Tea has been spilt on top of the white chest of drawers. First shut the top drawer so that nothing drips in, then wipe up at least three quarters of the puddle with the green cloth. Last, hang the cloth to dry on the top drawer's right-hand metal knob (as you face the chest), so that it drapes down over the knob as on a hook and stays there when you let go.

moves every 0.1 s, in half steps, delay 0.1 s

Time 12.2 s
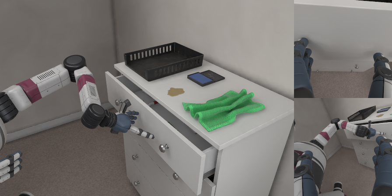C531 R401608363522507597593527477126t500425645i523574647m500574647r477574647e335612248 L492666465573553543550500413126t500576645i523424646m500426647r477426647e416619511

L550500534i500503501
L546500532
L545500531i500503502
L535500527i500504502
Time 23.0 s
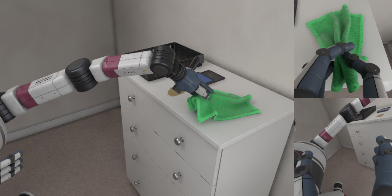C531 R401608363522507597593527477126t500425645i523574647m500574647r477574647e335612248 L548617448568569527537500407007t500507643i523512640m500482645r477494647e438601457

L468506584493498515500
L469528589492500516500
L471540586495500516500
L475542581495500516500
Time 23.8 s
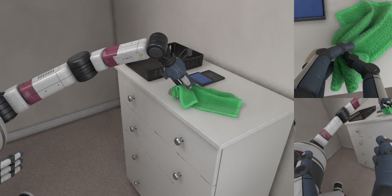C531 R401608363522507597593527477126t500425645i523574647m500574647r477574647e335612248 L538626478553582522537501407007t500506643i523512640m500482646r477493648e433603480

hold
hold
hold
L500500500
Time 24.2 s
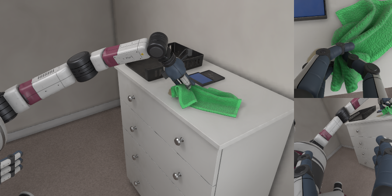C531 R401608363522507597593527477126t500425645i523574647m500574647r477574647e335612248 L538626478553582522537501407007t500506643i523512640m500482646r477493648e433603480

hold
L501500498
hold
hold
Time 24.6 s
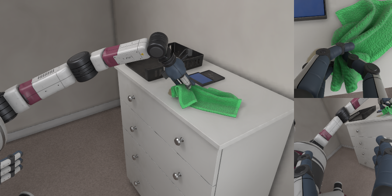C531 R401608363522507597593527477126t500425645i523574647m500574647r477574647e335612248 L538626478553582522537501407007t500506643i523512640m500482646r477493648e433603480

hold
L492518509498498499500
L483536515
L476536527498500499500
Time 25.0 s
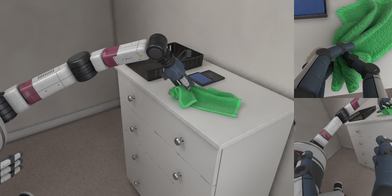C531 R401608363522507597593527477126t500425645i523574647m500574647r477574647e335612248 L536629480553582522538500408007t500506643i523512640m500482646r477493648e431605485

L472522532
L469510535
L468506539
L468504539
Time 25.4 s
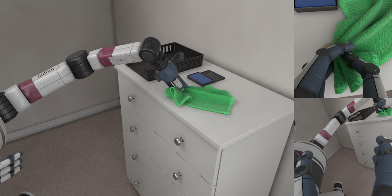C531 R401608363522507597593527477126t500425645i523574647m500574647r477574647e335612248 L530632487554582522538500407007t500506643i523512640m500481646r477494647e425607496

L468504539
L467504541
L465504540
L465504537
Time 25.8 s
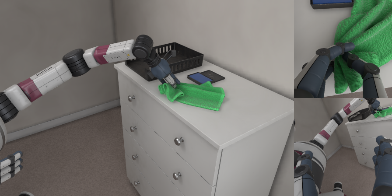C531 R401608363522507597593527477126t500425645i523574647m500574647r477574647e335612248 L523632495554582521538499407007t500506643i523512640m500481646r477494647e419609505

L462504533
L465504530
L468504525
L480504516
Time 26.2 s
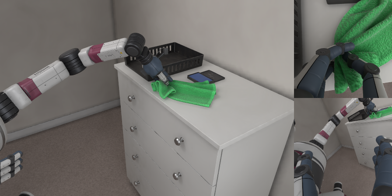C531 R401608363522507597593527477126t500425645i523574647m500574647r477574647e335612248 L515632501554582521538499407007t500506643i523512640m500481646r477494647e413611512

hold
hold
hold
L498476492501500498500e506500494
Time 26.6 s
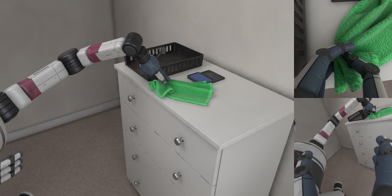C531 R401608363522507597593527477126t500425645i523574647m500574647r477574647e335612248 L514632501554582521538499407007t500506643i523512640m500481646r477494647e412611513

L496446481502500497500e513496487
L494420468503500495500
L492406460504500493500e514470474
L492404445503500492500e521470466
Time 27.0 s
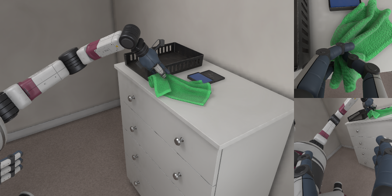C531 R401608363522507597593527477126t500425645i523574647m500574647r477574647e335612248 L513616495557579523538500407007t500506643i523512640m500481646r477494647e415607509

L491414433504500490500e524468463
L491432414504500490500
L489448401504500490500
L489468394503500492500
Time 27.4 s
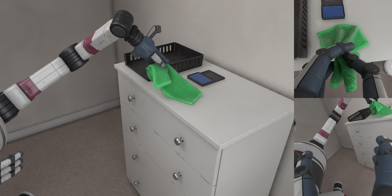C531 R401608363522507597593527477126t500425645i523574647m500574647r477574647e335612248 L511601478562575525538500407007t500506643i523512640m500481646r477494647e419600501

L491484390503500492500
L492488389503500492500
L491488388503500492500
L489490387503500492500
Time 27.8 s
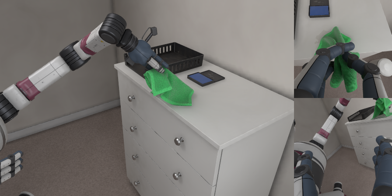C531 R401608363522507597593527477126t500425645i523574647m500574647r477574647e335612248 L509597454566570527538500407007t500506643i523512640m500481646r477494647e424595490

L490492389503500492500e527482434
L490492389504502490500r500515493e527486432
L492496389504502490500
L498514392502500489500
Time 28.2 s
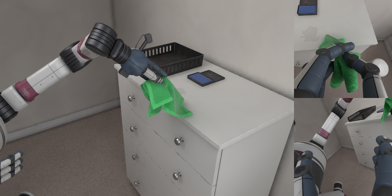C531 R401608363522507597593527477126t500425645i523574647m500574647r477574647e335612248 L506596430570565529538500407007t500506643i523512640m500482646r477494647e429591475

L506538402503500488500
L516568430505502484500
L522592457505502484500
L528604482505500484500
